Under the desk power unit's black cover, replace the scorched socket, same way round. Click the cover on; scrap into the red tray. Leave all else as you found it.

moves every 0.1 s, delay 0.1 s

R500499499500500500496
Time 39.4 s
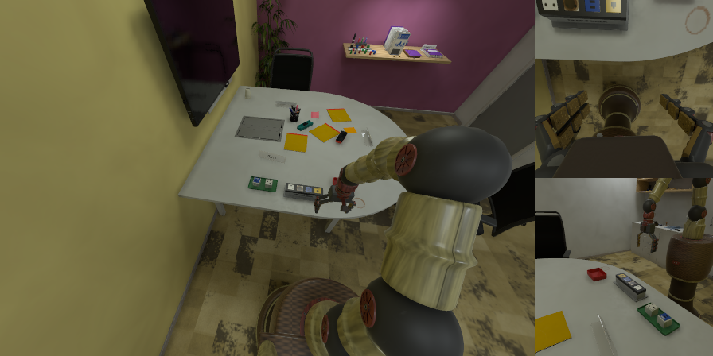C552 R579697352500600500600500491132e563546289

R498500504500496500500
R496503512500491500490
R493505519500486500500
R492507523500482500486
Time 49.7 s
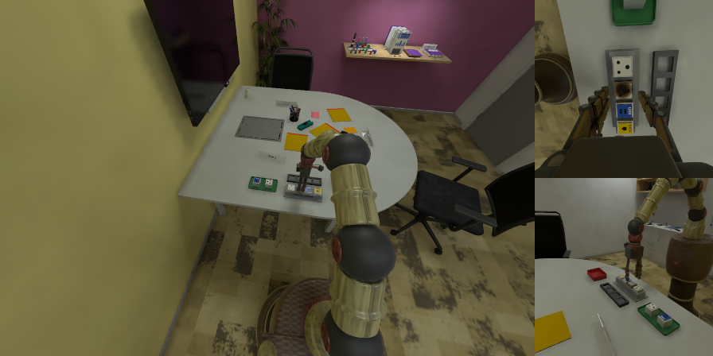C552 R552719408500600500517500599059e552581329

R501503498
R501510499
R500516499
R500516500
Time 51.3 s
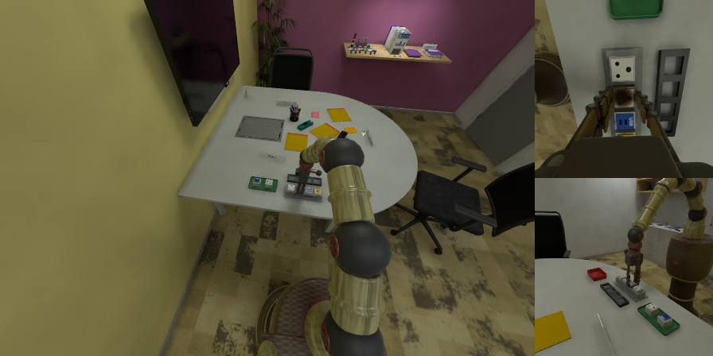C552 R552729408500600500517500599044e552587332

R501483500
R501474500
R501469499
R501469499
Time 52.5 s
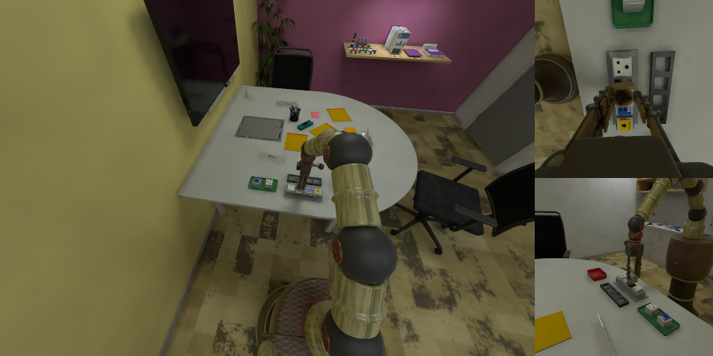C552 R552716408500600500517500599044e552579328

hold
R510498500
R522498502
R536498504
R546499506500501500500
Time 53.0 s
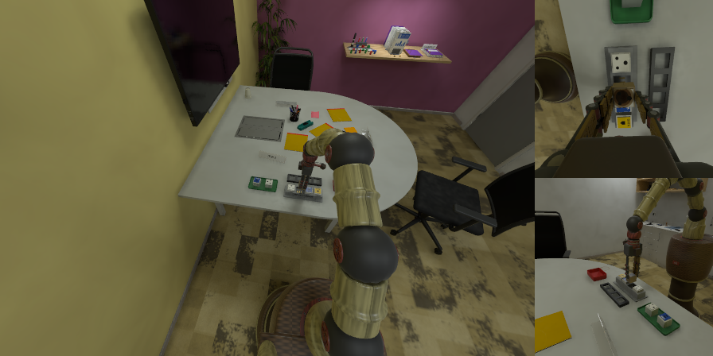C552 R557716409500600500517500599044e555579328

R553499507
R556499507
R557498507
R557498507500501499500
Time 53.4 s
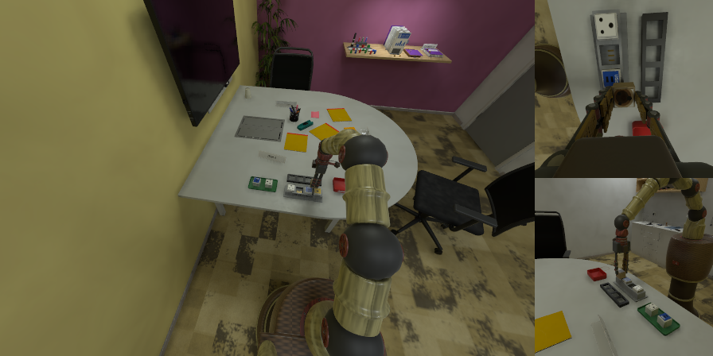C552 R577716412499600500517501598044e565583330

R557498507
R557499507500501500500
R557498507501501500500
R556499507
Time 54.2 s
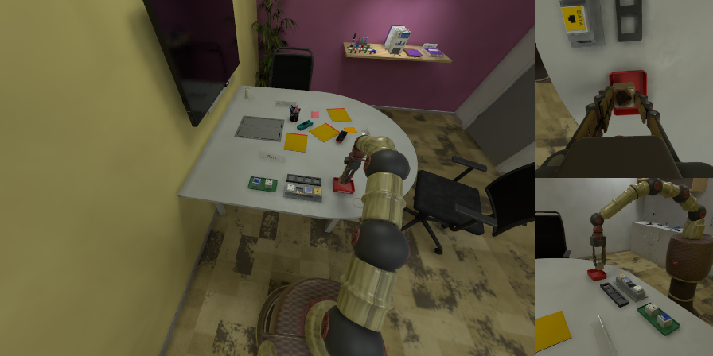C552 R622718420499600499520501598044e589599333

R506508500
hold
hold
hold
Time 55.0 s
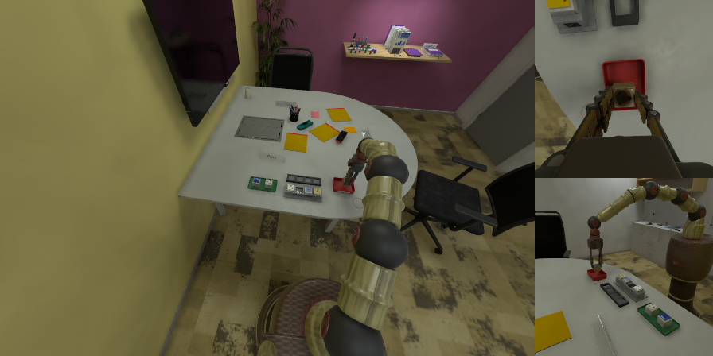C552 R627722420499600500520501598044e591604334

hold
R497498499
hold
hold
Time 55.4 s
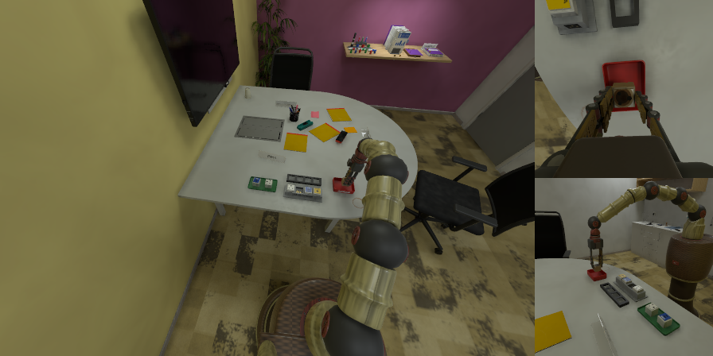C552 R626723420500600500520501598044e591604334

hold
R499504500
R498511501500499500500
R497518501500498500500
R497519501501497499500
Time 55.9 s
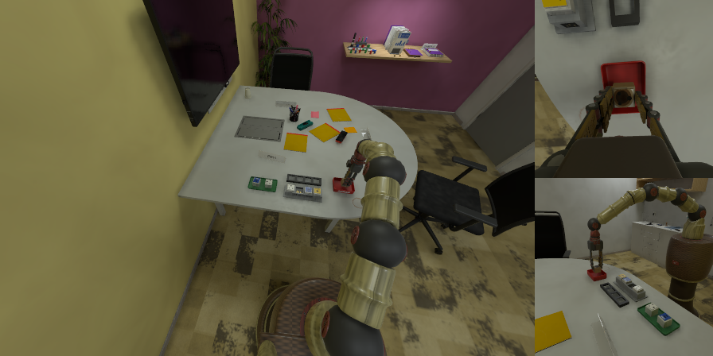C552 R626726421499600499519501598044e591606335

R498516500
R498511499
R499506499500500500500
R499503499500500500511
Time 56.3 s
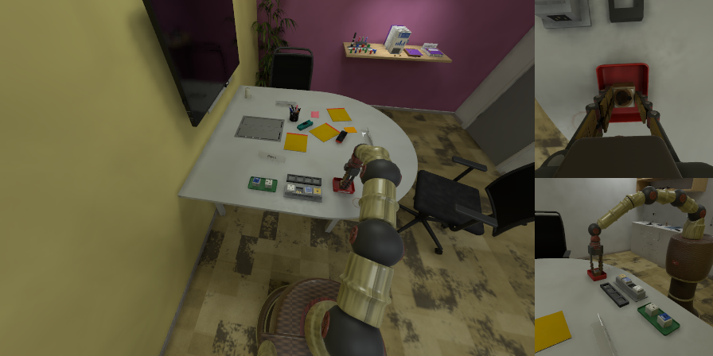C552 R626733421500600500517500599044e591611336

hold
hold
hold
hold
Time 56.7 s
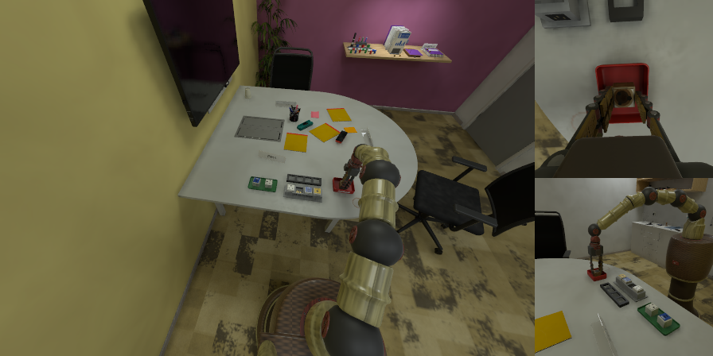C552 R626733422500600500517500599044e591612337

R499500498
hold
hold
hold
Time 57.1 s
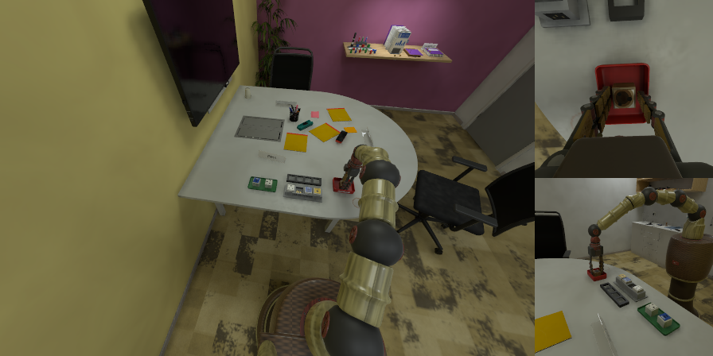C552 R626734421500600500517500599055e591612336

hold
R499489499
R499479499500501500500
R496467500500506500500
R489462499500511500500
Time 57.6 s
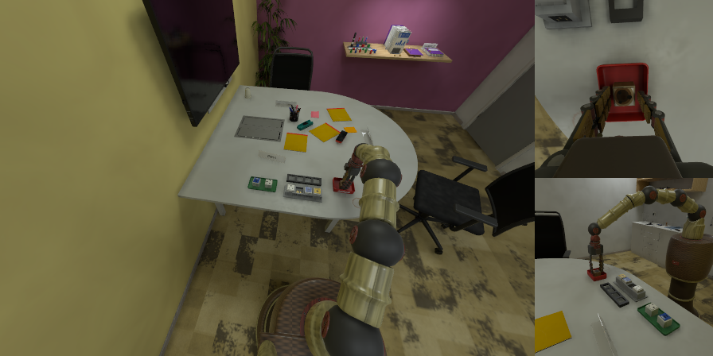C552 R626731421500600500517500598055e591610336

R476467499500516500500
R463477500500518500500
R452489500499518500500
R448495501499517500500
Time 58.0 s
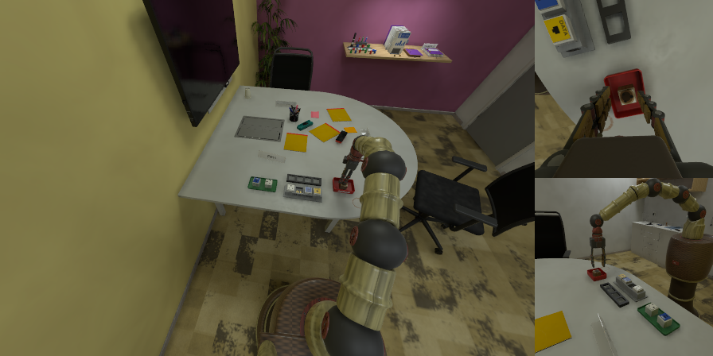C552 R617718422500600500537500593055e585599334

R446499501500517500500
R446498501501517501500
R445498499500517501500
R446497500500517501500
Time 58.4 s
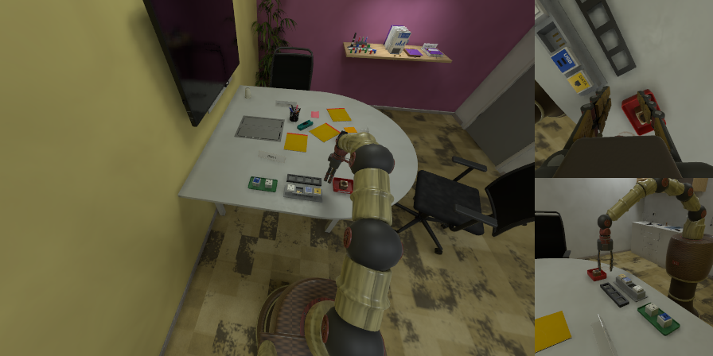C552 R596718422500600500559500581055e574593334

R446498500500517500500
R447498500500517500500
R447498500500517501500
R447498501500517501503
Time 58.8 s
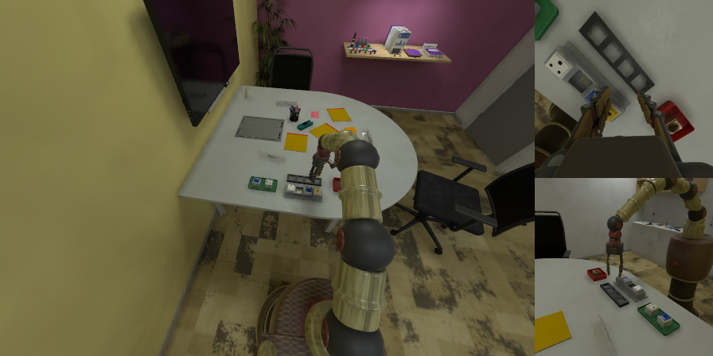C552 R573717422501600500577500563055e563590335

R447498500500517501500
R447498500500517501500
R447497500500517501500
R447498500500517501500
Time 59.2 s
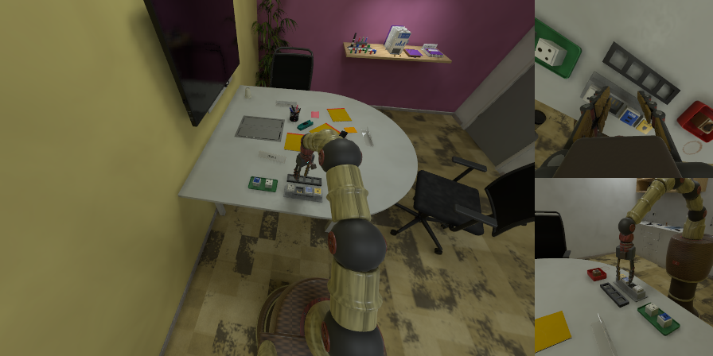C552 R551717423500600500591500542058e551589335

R448498500500517500500
R448498501500517500500
R448498501501517501500
R448499500500516501500
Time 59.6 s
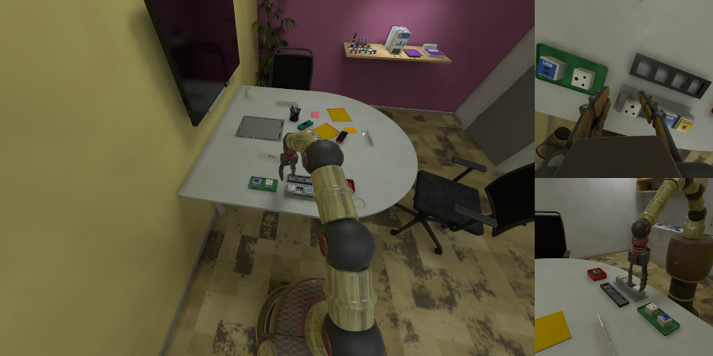C552 R529717423501600499598499519058e540591335

R451502499500516501500
R456505500500515501500
R470511499500514501500
R484512500501512501500
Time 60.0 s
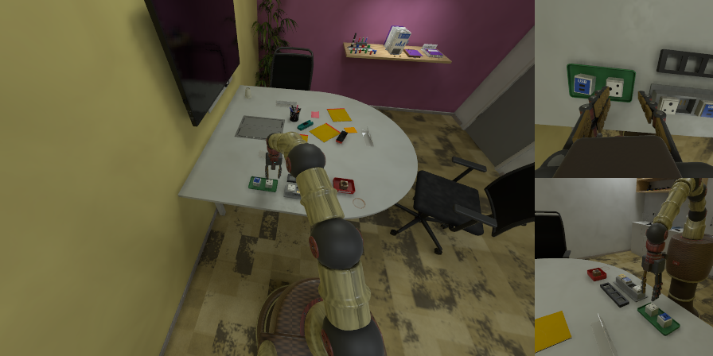C552 R508719424500600499600500495058e529595336

R495508499501508501500
R500501499
hold
R501498498500499500500
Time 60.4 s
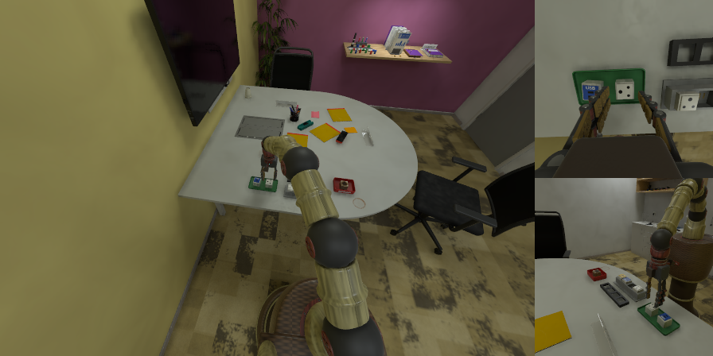C552 R504723424500600500599500483058e527598336

hold
hold
hold
hold
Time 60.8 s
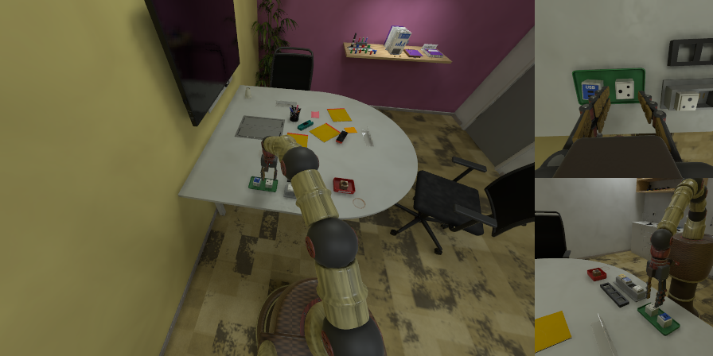C552 R504723424500600500599500484058e527598336

hold
hold
R502498498
R503498498
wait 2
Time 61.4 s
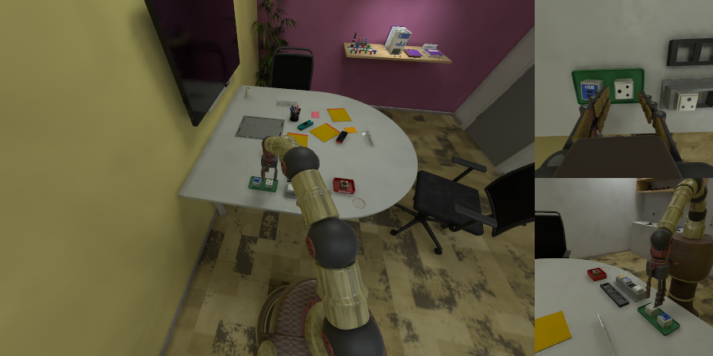C552 R504723424500600500599500484058e527598336

hold
R501504499
R501510499500501500500
R502516498
R501516498
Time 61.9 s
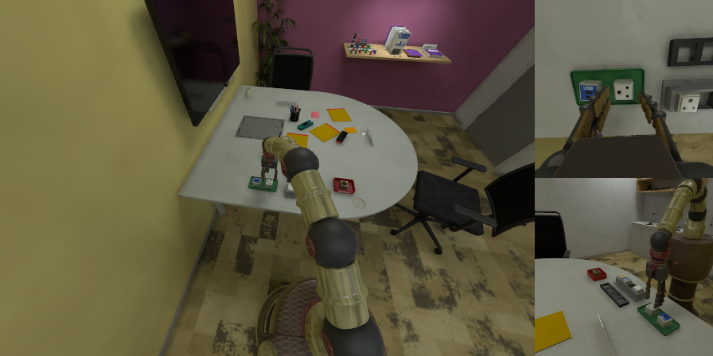C552 R504725424500600500599500484058e527600337

R501514498
R501511498501500500479
R501507498
R501502498
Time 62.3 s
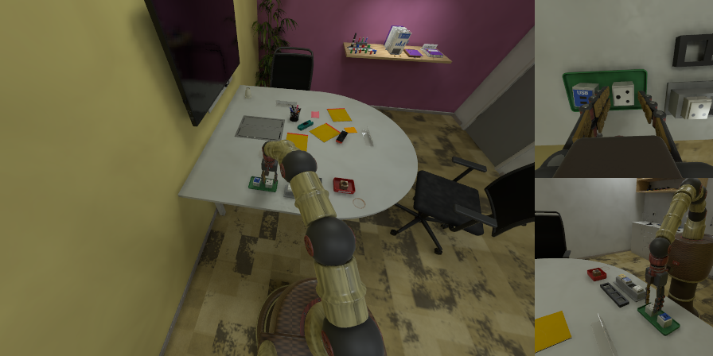C552 R505732423500600500599500483058e527604338

R501499499
R501498499500500501480
hold
R501498499500500500500
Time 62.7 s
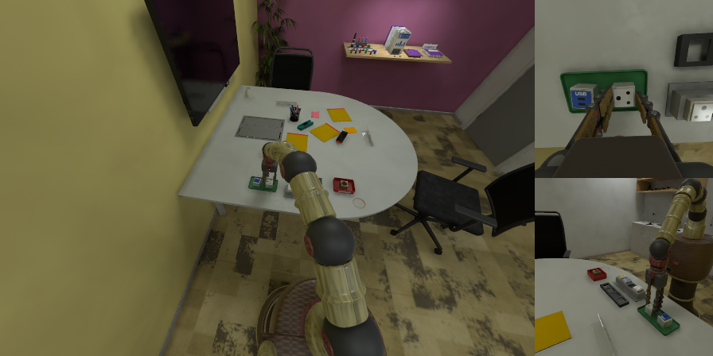C552 R505733423500600500599500483044e527604338

hold
hold
hold
R501490498
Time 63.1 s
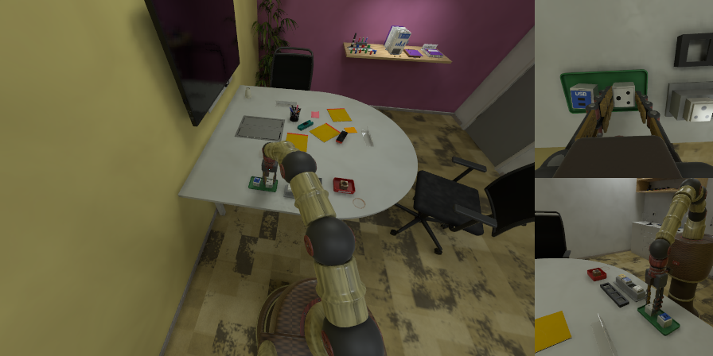C552 R505733424500600500599500483044e527604338

R501480498
R501468499
R501463499
R501465500
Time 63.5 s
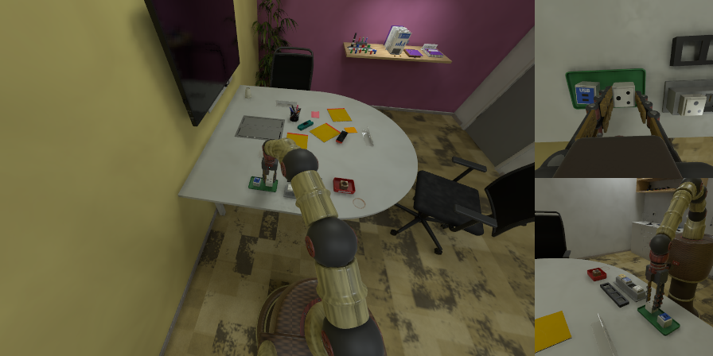C552 R505726423500600500599500483044e527599337

R501474499
R501486499
hold
hold
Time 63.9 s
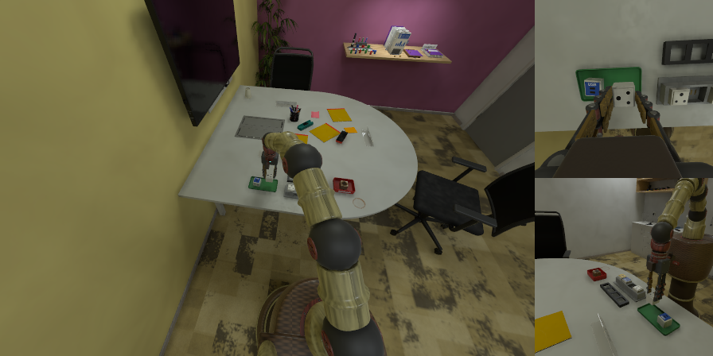C552 R505716424500600500599500483044e528594335

hold
hold
R508497496500507500500
R515498493500514500500
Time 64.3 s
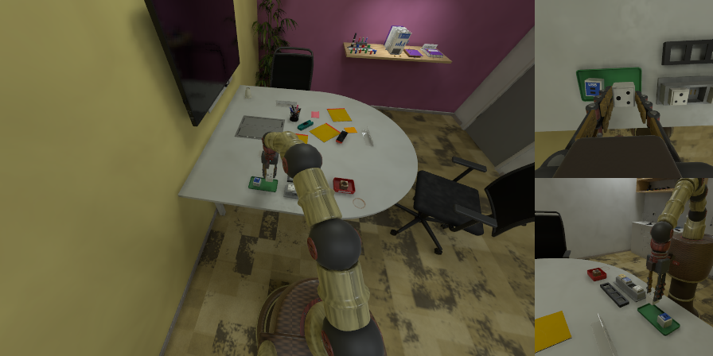C552 R505716424500600500599500483044e528594335

R520498492500518501500
R521498492500518500500
R521497492500519500500
R521498492500519500500
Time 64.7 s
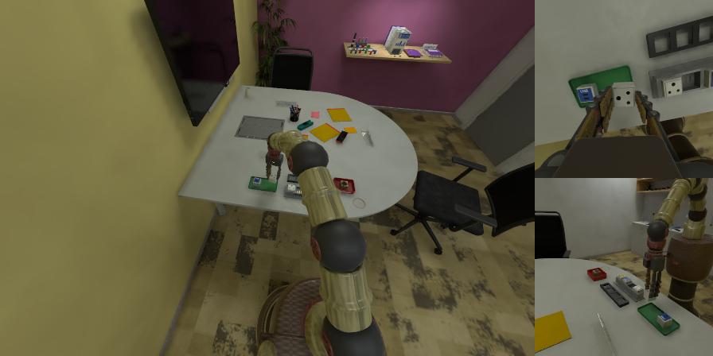C552 R512716421499600500592501461044e531590334

R521497492500519500500
R521498492499519500500
R522498492500519500500
R522498492500519500500
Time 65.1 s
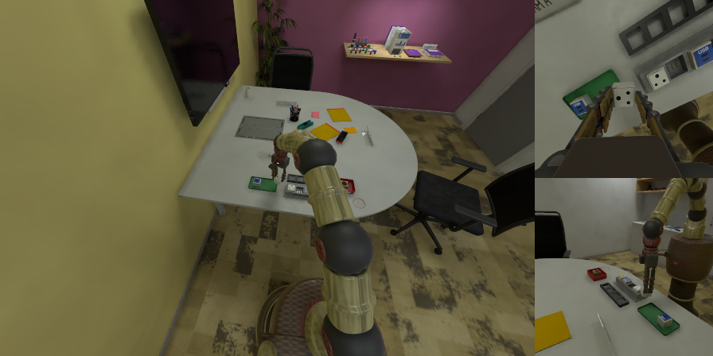C552 R520716418500600500578500437044e536587332

R521498491500519499500
R521497492500519499500
R521497492500519500500
R521498492500519500500
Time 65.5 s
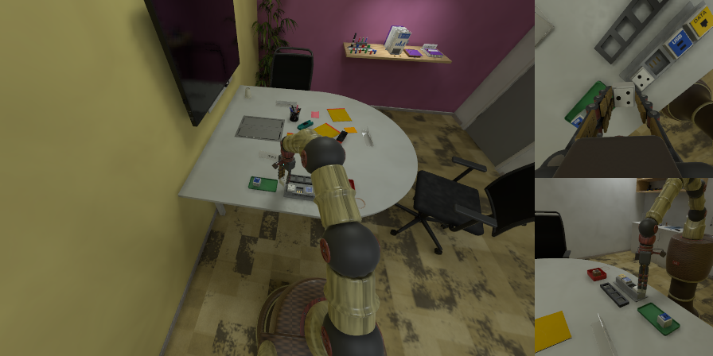C552 R529716416500600500558500418044e540584331

R521498492500519500500
R521498492500519500500
R521498492500519500500
R522497492500519500500
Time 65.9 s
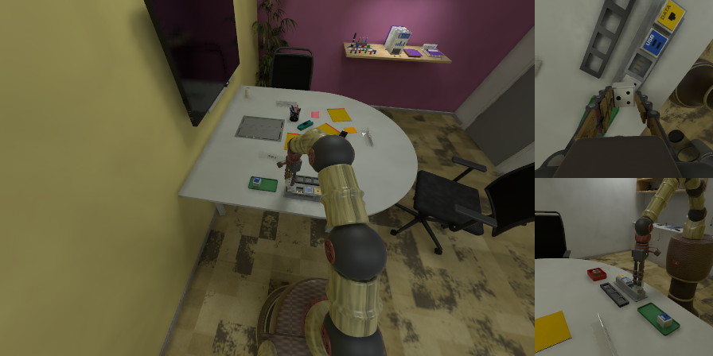C552 R537716413500600500533500406044e544582330

R521497492500519500500
R521498492500519500500
R521499492500519500500
R520498493500518500500
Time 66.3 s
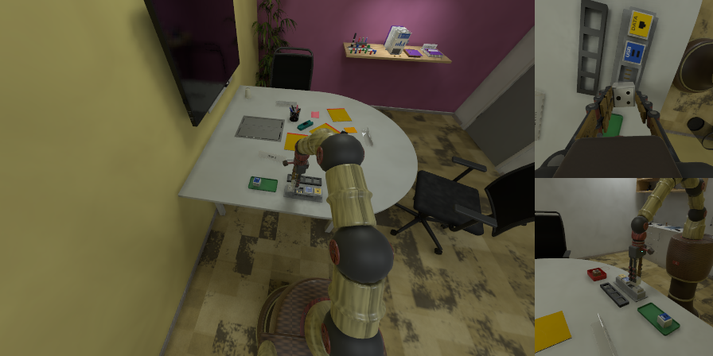C552 R546715410500600500505500400044e549580328

R516501494500514499500
R510505495500509499500
R505505497
R502500499500501500500
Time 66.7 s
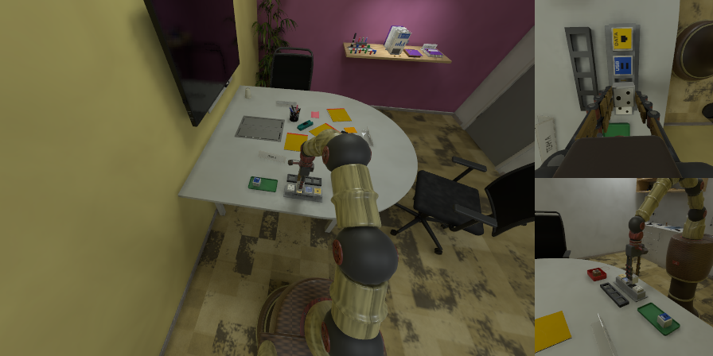C552 R552717408500600500485500401044e552579328

hold
hold
hold
hold
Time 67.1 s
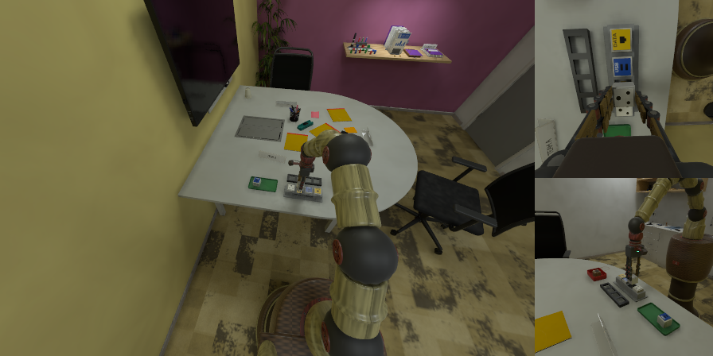C552 R552717408500600500484500401044e552580328

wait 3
R501506499
R501513499
R501515499
R501510500
R500510499
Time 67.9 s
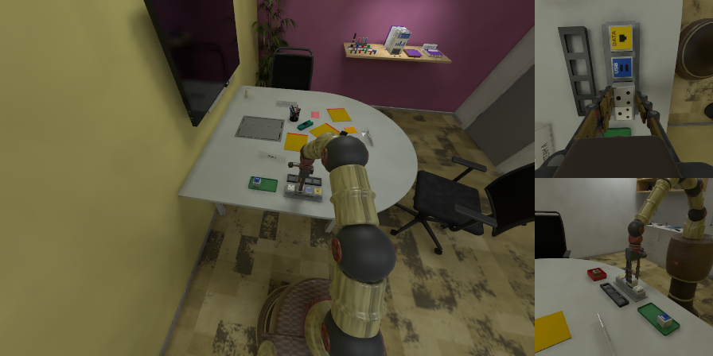C552 R552722408500600499484499401044e552583330

R500511498
R500513498
R501518498
R501521498500501501500
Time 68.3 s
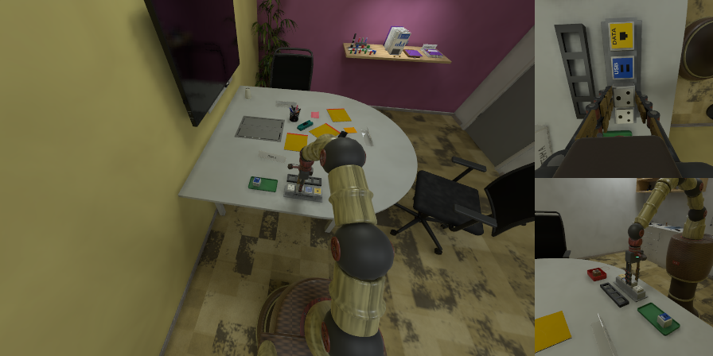C552 R552725409500600500484500401044e552585332

R500523497
R500518497
hold
hold
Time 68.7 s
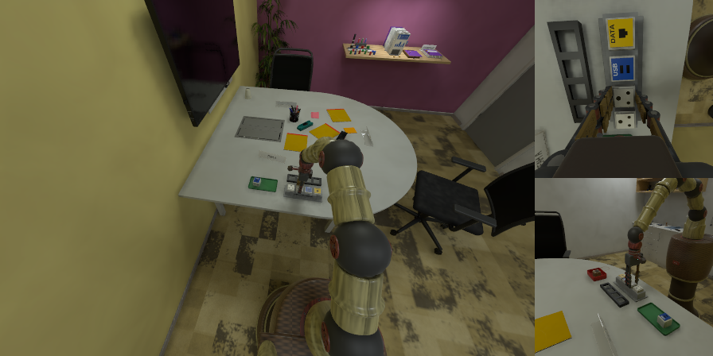C552 R552729410500600500483500401044e552588334

hold
hold
R500508497
R500504497
R500500497
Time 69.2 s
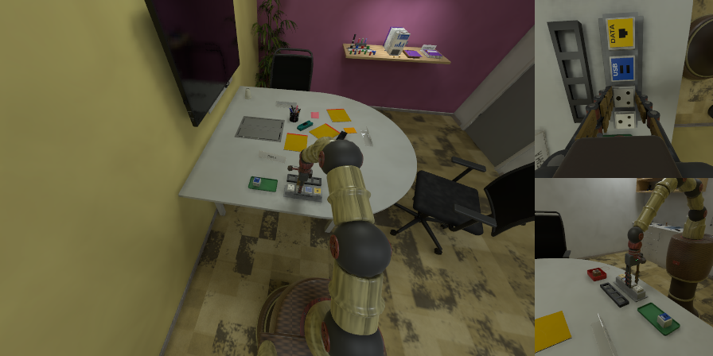C552 R552729410500600500483500401044e552588334

R500497497
R500496497
hold
Re501502507
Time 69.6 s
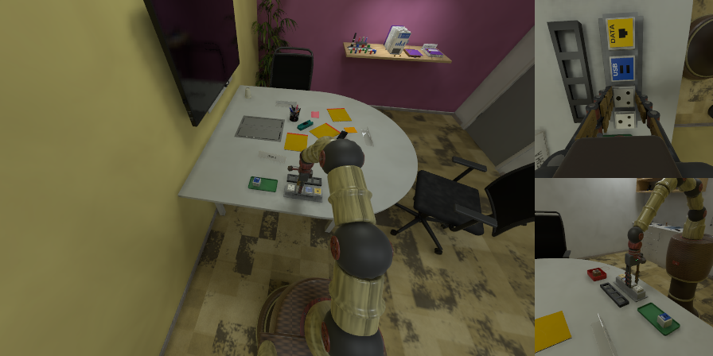C552 R552729408500600500483500401044e552587331

hold
hold
R500496497500500500515
hold
hold
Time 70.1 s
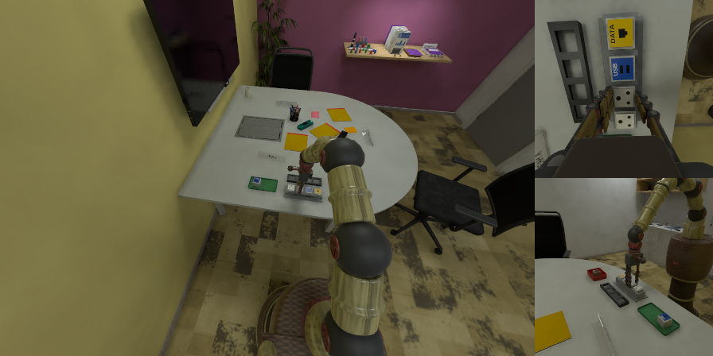C552 R552729408500600500483500401044e552586331

hold
hold
R501499500
R502498500
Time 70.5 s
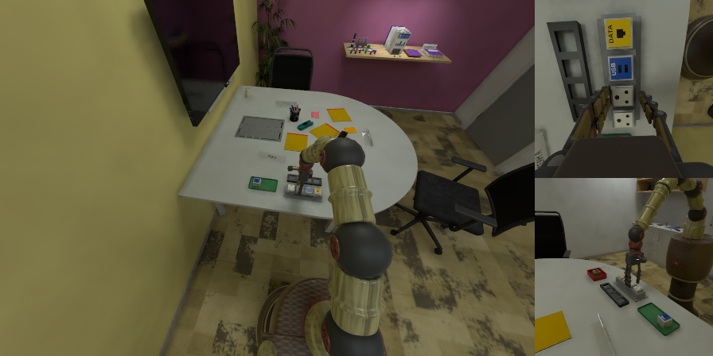C552 R552728408500600500483500401059e552586332

R501489500
R502480502500500500506
R507476513
R514481526500500500511
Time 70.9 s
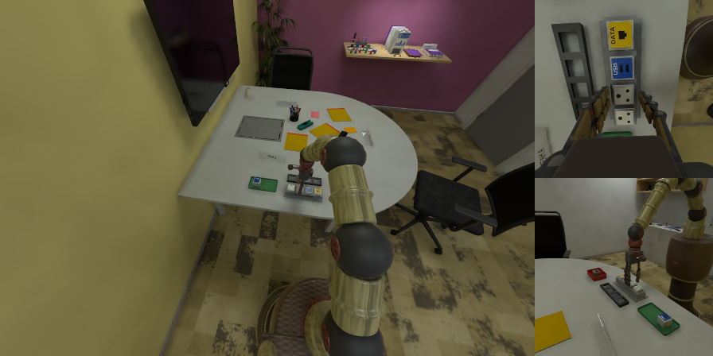C552 R552725408500600500483500401059e552584330

R520489540
R522497546500500500513
R521506543
R518513536
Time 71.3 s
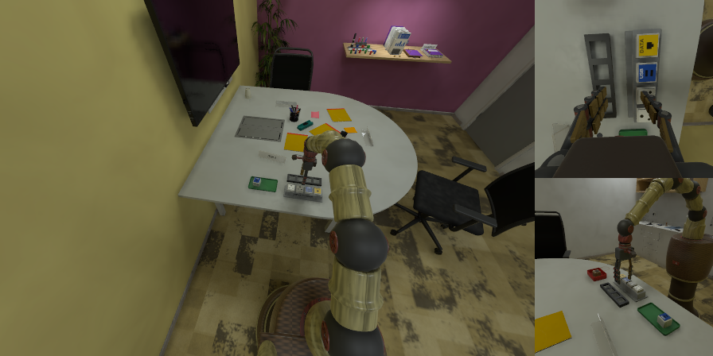C552 R559720423500600499483499401073e556592337

R511517521
R505517509501499500500
R501511501
R501503499501500500500
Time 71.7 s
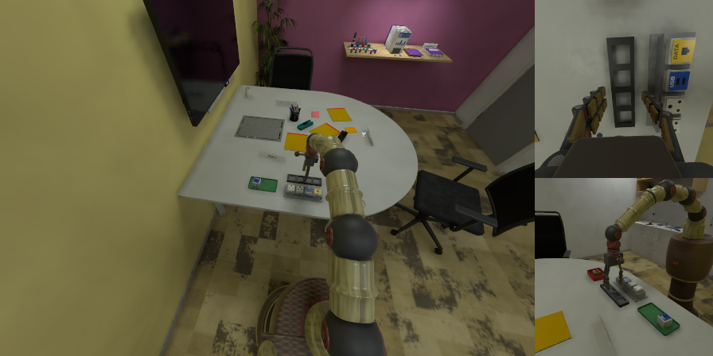C552 R564727433500600499483499401073e558606342

hold
hold
hold
hold
hold
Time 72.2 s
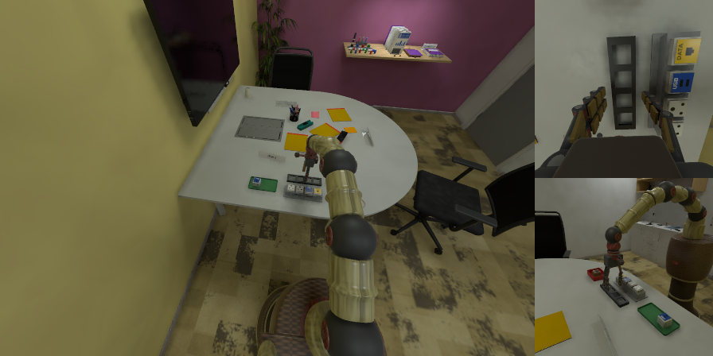C552 R564728434500600500483499401073e558606343

R500505499
R500512499
R500519498
R500519499
